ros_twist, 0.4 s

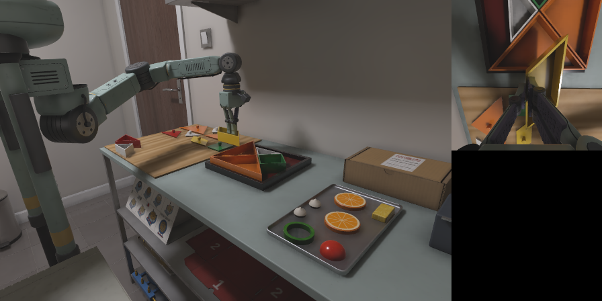R 725 -183 108, -1 0 -100, -100 9 1, 3. Base. Camera -12 -836 369, 68 65 -33, 67 -74 -6

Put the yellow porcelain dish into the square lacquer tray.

twist: {linear: {x: 0.147, y: -0.210, z: -0.002}, angular: {x: 0.00, y: 0.00, z: 0.00}}
gripper: {position: 0.000}
cmd_vel: {linear: {x: 0.000, y: 0.000}, angular: {z: 0.000}}
